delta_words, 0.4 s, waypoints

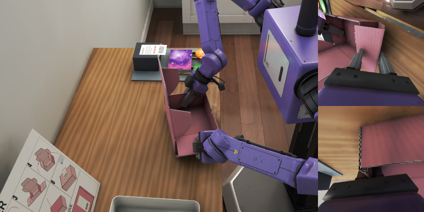R 30 948 1030, -54 84 -6, 14 2 -99, 13. L 72 911 765, -21 75 63, 0 64 -77, 46. Base. Camera 980, -5 68 73, 100 7 0

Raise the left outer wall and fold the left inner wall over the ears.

R left 1 down 7 away 2 tipaway 1 close 6 L up 10 away 20 tipnear 10 ccw 2 tipleft 2 close 1 B500500500
